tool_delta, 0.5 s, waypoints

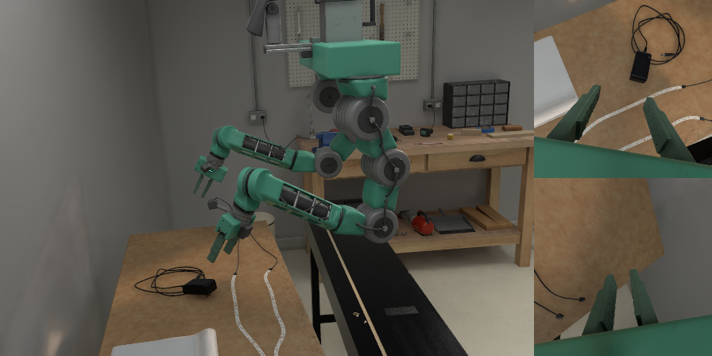R -290 588 1860, -50 87 -3, -87 -50 3, 22. L -166 598 1344, -47 87 16, 48 10 87, 68. Base. Camera 1633, -2 28 96, 100 6 0

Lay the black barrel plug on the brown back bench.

done
